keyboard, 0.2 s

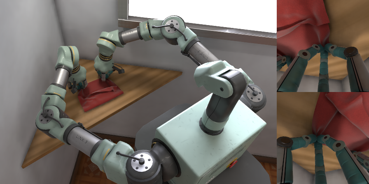R -135 983 838, -17 98 1, -83 -14 -55, 14, tips 0 -24 142, 4 -9 145, -5 -10 146. L -228 981 787, 6 98 17, -83 15 -54, 0, tips 0 13 146, 4 -1 148, -6 0 149. Base. Camera 1858, 3 79 61, 100 -4 0

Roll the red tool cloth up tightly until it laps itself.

R> z28 L> z43
